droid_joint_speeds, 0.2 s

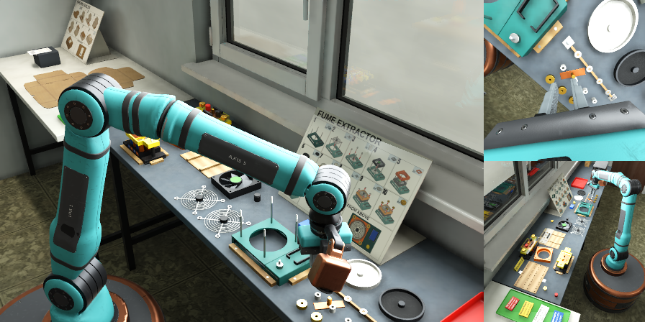R joints 37 11 97 0 72 66, 623 -416 97, 0 1 -100, 98 -22 0, 25. Base. Camera 180 -1197 894, 27 83 -49, 95 -32 -2

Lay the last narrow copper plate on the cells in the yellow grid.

[0.01, 0.13, 0.02, 0.00, -0.15, -0.01, 0.77, 0.000, 0.000, 0.00]
